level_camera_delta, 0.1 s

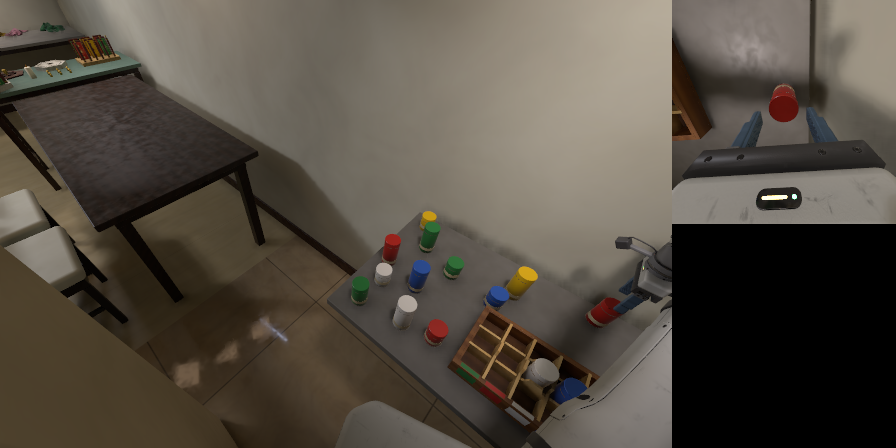R 735 656 384, 0 100 -1, 69 1 73, 64. Base. Camera 773, 0 71 71, 100 0 0

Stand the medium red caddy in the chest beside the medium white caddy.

R499507500501500500500 B500500500
